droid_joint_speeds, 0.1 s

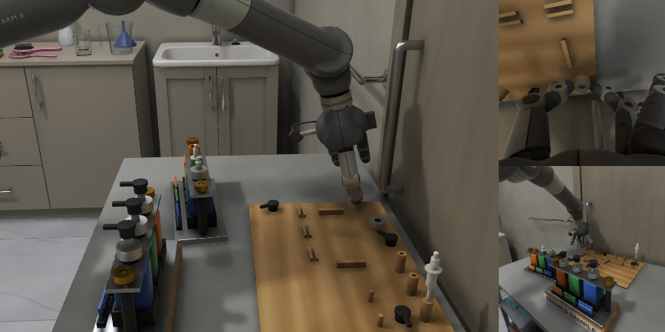R joints -37 68 -7 49 -16 59 -75, 750 418 58, 26 2 -97, -8 100 0, 27, tips 0 -26 176, 30 122 159, 0 24 178, -30 120 162. Torso joints 833. Camera 748 -539 537, -20 89 -42, 98 22 0

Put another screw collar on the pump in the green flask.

[-0.23, -0.79, -0.08, 1.07, 0.03, -0.29, 0.36, 0.92, 0.000, -0.010, 0.004, 0.000, -0.029, 0.018, 0.000, 0.026, 0.006, 0.000, -0.038, 0.027, -0.001]
